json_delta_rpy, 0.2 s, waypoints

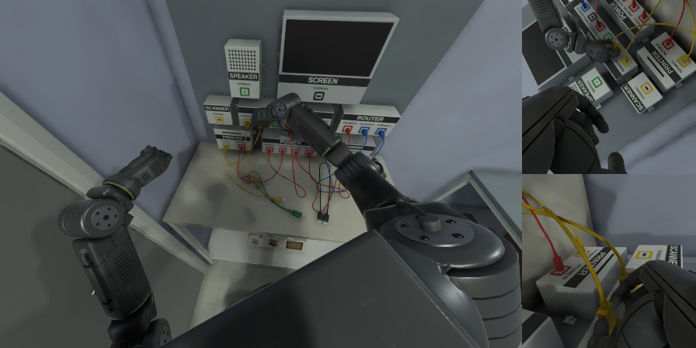R 676 -289 1062, 54 -33 -78, 46 89 -6, 6, tips 18 26 91, 15 51 91, 5 38 52, -8 36 47, -19 35 42. L 538 99 1179, 98 5 -17, -5 100 0, 14, tips 14 -21 90, 14 -58 91, 5 -37 62, -8 -34 55, -18 -33 50. Base. Head -25 52. Camera 119 -31 1516, 56 -26 -79, -42 -91 0

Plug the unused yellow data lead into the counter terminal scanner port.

{"right": {"position": {"x": 6.9, "y": -4.0, "z": -0.9}, "rotation": {"roll": 0.1, "pitch": 0.4, "yaw": 0.2}, "grip": 0.00, "thumb": {"thumb_x": 0.9, "thumb_y": 25.0, "thumb_z": -17.4}, "index": {"index_x": 5.4, "index_y": -23.7, "index_z": -19.7}, "middle": {"middle_x": 0.0, "middle_y": -0.2, "middle_z": -0.7}, "ring": {"ring_x": -0.1, "ring_y": -0.1, "ring_z": -0.1}, "little": {"little_x": 0.4, "little_y": 0.0, "little_z": 0.6}}, "left": {"position": {"x": 1.4, "y": -0.6, "z": -0.7}, "grip": 0.18, "thumb": {"thumb_x": -0.4, "thumb_y": -0.4, "thumb_z": -0.4}, "index": {"index_x": 0.0, "index_y": 0.2, "index_z": -0.1}, "middle": {"middle_x": 0.0, "middle_y": 0.0, "middle_z": 0.1}, "ring": {"ring_x": 0.0, "ring_y": -0.8, "ring_z": -0.7}, "little": {"little_x": 0.2, "little_y": 0.0, "little_z": 0.1}}, "base": {"forward": 0.1, "left": 0.0, "turn_left": 0.0}}
